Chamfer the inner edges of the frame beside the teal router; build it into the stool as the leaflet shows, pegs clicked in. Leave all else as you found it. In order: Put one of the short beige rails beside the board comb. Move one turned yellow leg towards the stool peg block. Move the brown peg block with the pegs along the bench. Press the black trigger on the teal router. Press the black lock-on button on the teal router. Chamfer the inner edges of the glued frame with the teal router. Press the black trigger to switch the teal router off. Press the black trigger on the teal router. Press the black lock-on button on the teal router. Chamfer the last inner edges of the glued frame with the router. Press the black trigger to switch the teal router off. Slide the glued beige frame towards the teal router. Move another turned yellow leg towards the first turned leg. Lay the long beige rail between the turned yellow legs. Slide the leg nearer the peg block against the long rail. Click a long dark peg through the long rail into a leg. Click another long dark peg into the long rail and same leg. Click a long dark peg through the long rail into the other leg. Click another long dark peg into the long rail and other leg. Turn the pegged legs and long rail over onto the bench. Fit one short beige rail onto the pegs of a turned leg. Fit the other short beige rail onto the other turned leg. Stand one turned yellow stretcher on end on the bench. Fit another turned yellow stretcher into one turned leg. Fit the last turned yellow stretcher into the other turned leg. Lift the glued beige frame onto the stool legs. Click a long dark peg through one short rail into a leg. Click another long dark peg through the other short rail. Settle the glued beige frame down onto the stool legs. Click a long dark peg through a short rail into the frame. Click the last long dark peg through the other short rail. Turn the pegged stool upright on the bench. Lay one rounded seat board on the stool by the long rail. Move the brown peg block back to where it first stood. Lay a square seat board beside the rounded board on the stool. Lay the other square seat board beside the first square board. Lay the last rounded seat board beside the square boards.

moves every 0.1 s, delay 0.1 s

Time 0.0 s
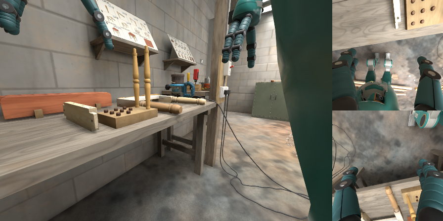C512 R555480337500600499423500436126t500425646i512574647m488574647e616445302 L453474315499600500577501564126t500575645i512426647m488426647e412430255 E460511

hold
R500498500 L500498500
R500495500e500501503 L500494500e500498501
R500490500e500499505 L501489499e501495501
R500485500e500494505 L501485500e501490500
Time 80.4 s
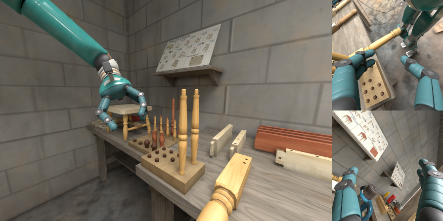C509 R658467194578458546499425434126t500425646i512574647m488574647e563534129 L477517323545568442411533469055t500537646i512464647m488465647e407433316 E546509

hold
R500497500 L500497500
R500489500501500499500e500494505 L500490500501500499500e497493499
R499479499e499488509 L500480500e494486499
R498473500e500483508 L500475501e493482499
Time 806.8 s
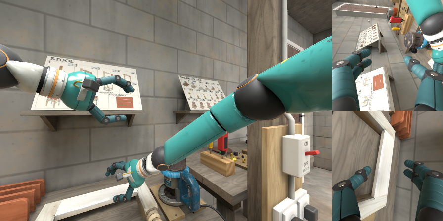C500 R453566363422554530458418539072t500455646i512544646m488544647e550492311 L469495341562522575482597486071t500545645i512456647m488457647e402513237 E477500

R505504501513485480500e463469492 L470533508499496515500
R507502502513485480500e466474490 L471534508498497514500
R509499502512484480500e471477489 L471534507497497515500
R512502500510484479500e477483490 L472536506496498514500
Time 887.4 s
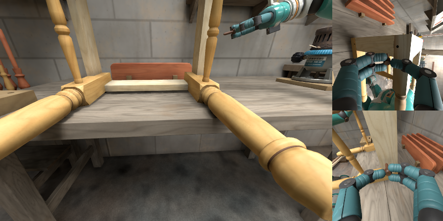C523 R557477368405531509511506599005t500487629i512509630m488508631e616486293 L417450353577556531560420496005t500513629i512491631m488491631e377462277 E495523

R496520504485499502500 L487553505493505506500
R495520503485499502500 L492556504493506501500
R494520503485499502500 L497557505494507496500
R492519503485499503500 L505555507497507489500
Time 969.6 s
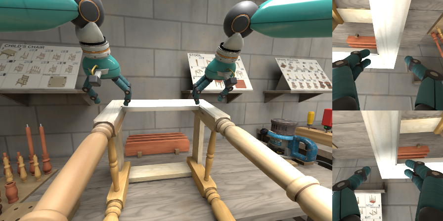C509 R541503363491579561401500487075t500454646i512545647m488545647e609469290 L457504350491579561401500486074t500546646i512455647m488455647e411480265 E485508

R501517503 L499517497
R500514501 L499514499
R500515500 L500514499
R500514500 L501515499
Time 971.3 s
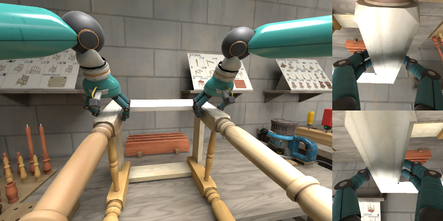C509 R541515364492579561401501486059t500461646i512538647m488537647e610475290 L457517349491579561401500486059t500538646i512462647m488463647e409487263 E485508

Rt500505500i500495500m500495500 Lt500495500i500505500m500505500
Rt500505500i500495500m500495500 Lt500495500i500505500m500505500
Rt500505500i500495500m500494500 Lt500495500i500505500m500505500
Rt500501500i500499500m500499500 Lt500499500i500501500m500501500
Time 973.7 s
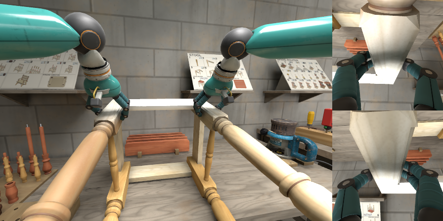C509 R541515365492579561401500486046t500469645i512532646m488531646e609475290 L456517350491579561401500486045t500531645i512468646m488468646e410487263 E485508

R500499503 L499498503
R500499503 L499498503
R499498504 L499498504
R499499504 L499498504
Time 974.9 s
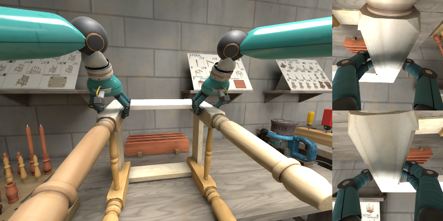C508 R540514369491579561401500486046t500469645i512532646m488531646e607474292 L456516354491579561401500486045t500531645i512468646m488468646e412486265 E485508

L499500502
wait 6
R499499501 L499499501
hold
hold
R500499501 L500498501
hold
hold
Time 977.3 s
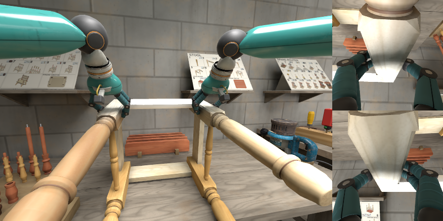C509 R540514369491579561401500486046t500469645i512532646m488531647e606474292 L456515354491579561401500486045t500531645i512468646m488468647e412485265 E485508

hold
hold
R500497499 L499497500
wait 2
R500498500 L500497500
L500497500
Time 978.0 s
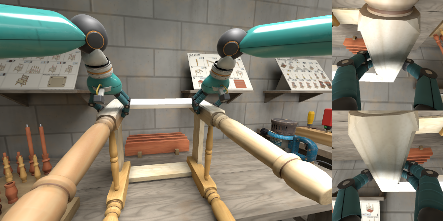C509 R540513369491579561401500486046t500469645i512532646m488531647e607474291 L456515354492579561401500486045t500531645i512468646m488468647e412485264 E485508

R500498500 L500497501
R500498500
R500498501 L500498501
R499498501 L499498501
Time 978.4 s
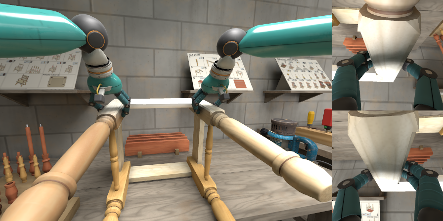C509 R540513370491579561401500486046t500469645i512532646m488531647e606474292 L456515355491579561401500486045t500531645i512468646m488468647e413485265 E485508

R499498501 L499498501
L500498501
L500498501
R500499500 L500496500
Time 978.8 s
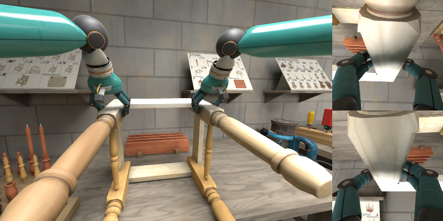C509 R540513370492579561401500486046t500469645i512532646m488531647e606474292 L456515356491579561401500486045t500531645i512468646m488468647e413485265 E485508

hold
hold
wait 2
R500499500 L500498500
R500499501 L500498501
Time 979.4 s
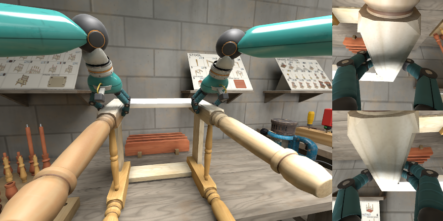C509 R540513370491579561401500486046t500469645i512532646m488531647e606474292 L456514356491579561401500486045t500531645i512468646m488468647e413485265 E485508

hold
R500498501 L500499501
L500499501
R499499501 L500499501
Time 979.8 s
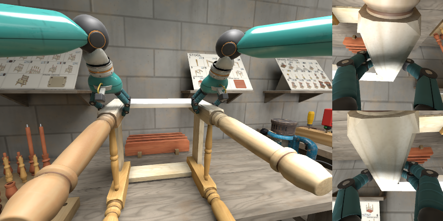C509 R540513371491579561401500486046t500469645i512532646m488531647e605474292 L456514356491579561401500486045t500531645i512468646m488468647e413485265 E485508

L500499501
R500498501 L500499501
R500498501 L500498501
hold
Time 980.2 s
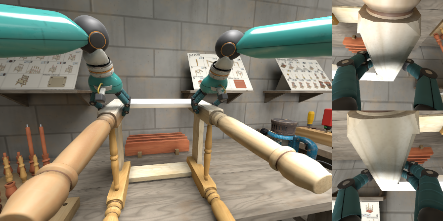C509 R540513371491579561401500486046t500469645i512532646m488531647e605474292 L455514356491579561401500486045t500531645i512468646m488468647e414485265 E485508

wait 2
L500499500
R500499500
R500499500500500500500 L500500500
R500500500 L500500501500500500500
L500501501
R500501500
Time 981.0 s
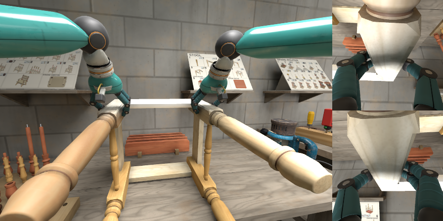C509 R540514372491579560401500485046t500469645i512532646m488531647e605474293 L455515357491579560401500486045t500531645i512468646m488468647e414485265 E485508

R500500500499500500500 L501501500499499500500
R500500500
R500500500500500499500 L500501500500500499500
R500501499500500499500 L500501499499500499500
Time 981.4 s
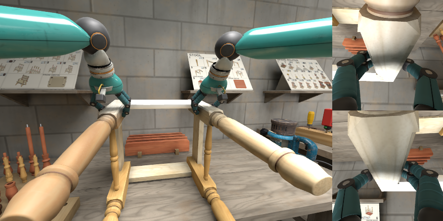C509 R540514372491580559401500485046t500469645i512532646m488531647e605474293 L455515357491580559401500486045t500531645i512468646m488468647e414484266 E485508

R500500499499500500500 L500501499
R501500499 L501500500
R501501500 L501501500500500500500
R500501500500501499500 L500501499499500500500
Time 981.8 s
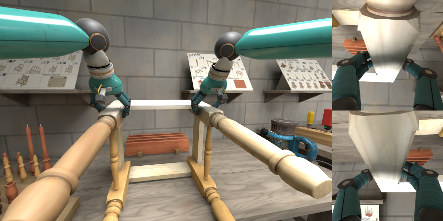C509 R540515371491581558401500485046t500469645i512532646m488531647e605474293 L455516356492581558401500486045t500531645i512468646m488468647e414485266 E485508

hold
R500499500500500500500
hold
hold
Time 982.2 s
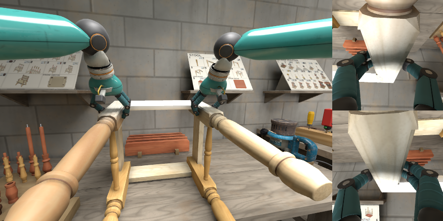C509 R540515371492581558401500486046t500469645i512532646m488531647e604474293 L455516356492581558401500486045t500531645i512468646m488468647e415485266 E485508

R500500500
R500500500499500500500 L500500500499499500500
R500501500498500499500 L500501500498499500500
R500502501498500499500 L500501500498500500500
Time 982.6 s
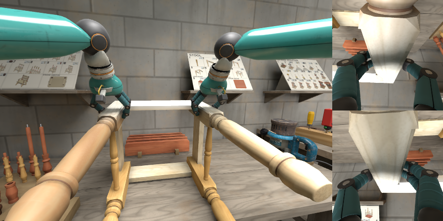C509 R540515371492582557401500486046t500469645i512532646m488531646e604474293 L456517356492582557401500486045t500531645i512468646m488468647e415485266 E485508

R500502500498500500500 L500502500498500499500
R500503500498500499500 L500503500498500499500
R500503501498500499500 L500502500497500500500
R500504501497500500500 L500503501
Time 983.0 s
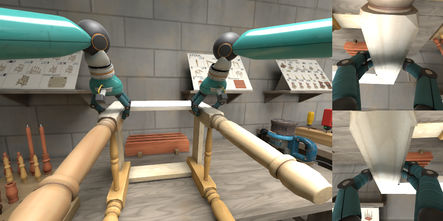C508 R540516371492583555401500486046t500469645i512532646m488531646e603474294 L456517356493583555401500486045t500531645i512468646m488468647e415485266 E485508

R500504501 L500503501498499500500
R500505500498500499500 L500504500
R500506501498500499500 L500505501498500500500
L500505501497500500500
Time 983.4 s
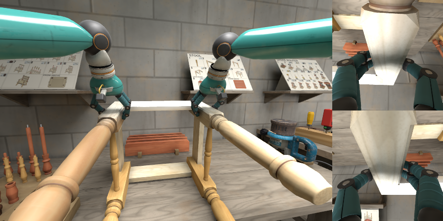C508 R540516371492585553401500486046t500469645i512532646m488531646e602474294 L456517356493584553401500486045t500531645i512468646m488468646e416484267 E485508

R500507501498500499500 L500506501
hold
R500507501498500500500
hold
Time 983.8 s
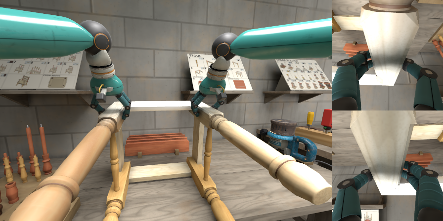C508 R540516371493585552401500486046t500469645i512532646m488531646e602474295 L456517356493585552401500486045t500531645i512468646m488468646e417484267 E485508

hold
R500507500 L500506500
R500508500498500499500 L500506500498500500500
R500508499 L500507499
hold
R501508498 L500507498
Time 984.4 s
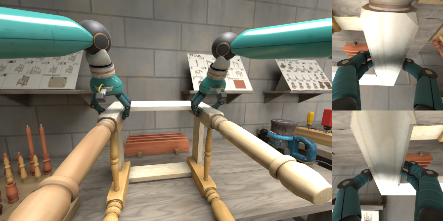C508 R540516371492585552401500486046t500469645i512532646m488531646e602474295 L456517356493585552401500486045t500531645i512468646m488468646e417484267 E485508

R501508498 L501507498497499500500
R501508498497500499500
R500504498 L500503498498500500500
L500503497
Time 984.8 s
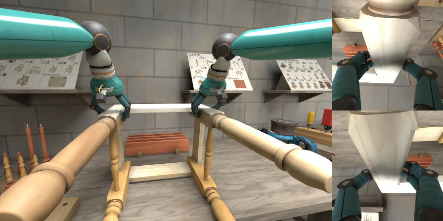C509 R540517370493586550401500486046t500469645i512532646m488531646e602474294 L456518355493586550401500486045t500531645i512468646m488468646e417484267 E485508

R500504498
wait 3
Rt500516496i500487497m500487497 L500505500t500484496i500513497m500514497
R501503499t500499500i500499500m500499500 L500504500t500501500i500501500m500501500
R501502500t500499500i500501500m500501500 L500503500t500501500i500499500m500499500
R500501500t500498500i500502500m500502500 L500502500t500502500i500497500m500497500
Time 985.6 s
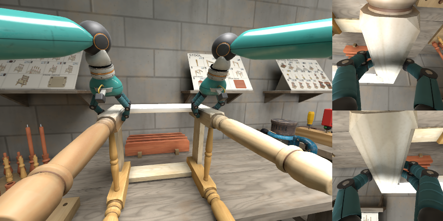C509 R540517370493586550401500486047t500468645i512532646m488532646e602474294 L456518355493586550401500486047t500532645i512468646m488468647e417484267 E485508

R500500500t500497500i500503500m500503500 L500501500t500503500i500496500m500497500
Rt500492500i500508500m500508500 Lt500508500i500492500m500493500
Rt500489500i500510500m500510500 L500500500t500511500i500490500m500490500
Li500493500m500492500
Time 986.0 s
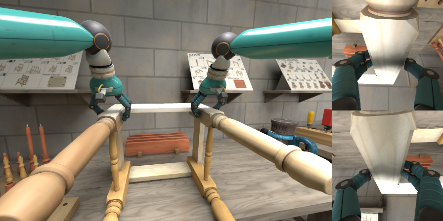C509 R540517370493587549401500486056t500463645i512536646m488536647e602474294 L456518355493587549401500486056t500536645i512463646m488464647e417484267 E485508

Ri500504500
R500499499 L500499499
R501492494 L501491494
R502483490 L501483490e493490498
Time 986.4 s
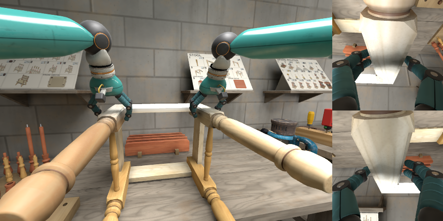C509 R540517369493587549401500486072t500455645i512543646m488543647e602474294 L456518355493587549401500486071t500545645i512456646m488456647e417484267 E485508

R502480488 L502480488
R501481489 L501481489
R501484491t500500501 L501485491
R501489493 L501489493
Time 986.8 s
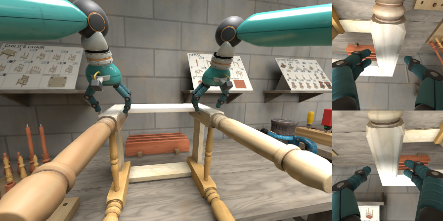C509 R541508365493587550401500485072t500455645i512543646m488544646e604470293 L456510350493587550401500486071t500545645i512456646m488456647e414480266 E485508

R501495497 L501494496
hold
hold
hold
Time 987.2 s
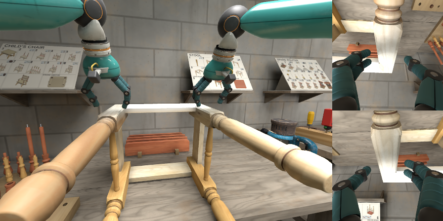C509 R541505363493587549401500485072t500455646i512543646m488544646e605469292 L457507348493587550401500486071t500545645i512456646m488456647e413478266 E485508

hold
E502501
E517514
E546537
E580565
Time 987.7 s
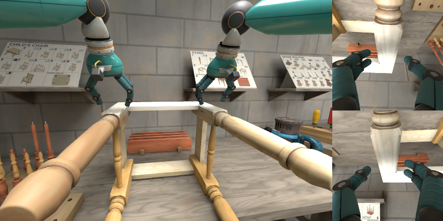C510 R546504361495587550401500489072t500455646i512543646m488544646e608468288 L462506350495587550401500490071t500545645i512456646m488456647e415477269 E488510

E609588
E625601
E626602
E610589
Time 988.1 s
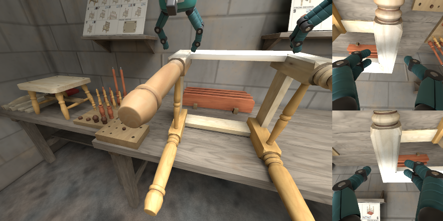C532 R602495328518587547406500535072t500455646i512543646m488544646e625459235 L522497356518587547407500535071t500545645i512456646m488456647e444468305 E514532

E580565
hold
hold
hold
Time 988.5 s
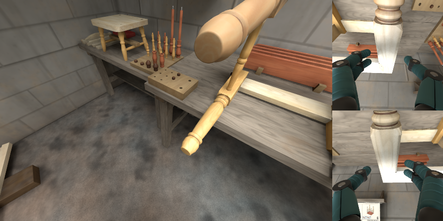C548 R630489292532587538423500564072t500455646i512543646m488544646e620453197 L563491345532587538423500564071t500545645i512456646m488456647e473462323 E534547

hold
hold
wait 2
R499493499496501503500 L499494500496500503500
R499486498492501507500 L498487499492500507500
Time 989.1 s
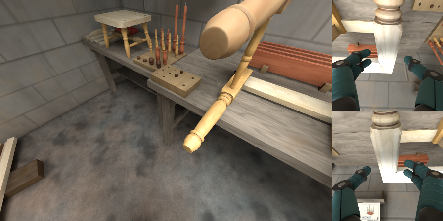C548 R631489291533587538424500565072t500455646i512543646m488544646e620453196 L564491344533587538424500565071t500545645i512456646m488456647e474462323 E534548

R498481498489500510500 L498480497489500509500
R497479497487500511500 L498478496487500511500
R497480497488500509500 L498480497489500510500
R498485498491501507500 L498486497491500507500
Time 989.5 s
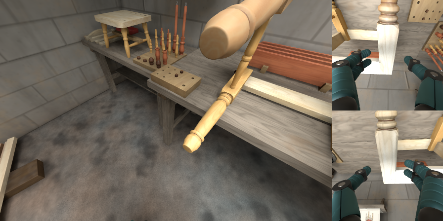C548 R630482289520595524424500565072t500455646i512543646m488544646e618448204 L563483343520595523424500565071t500545645i512456646m488456647e482454319 E534548

R499492499495501504500 L499493498495500504500
L500497500
hold
hold
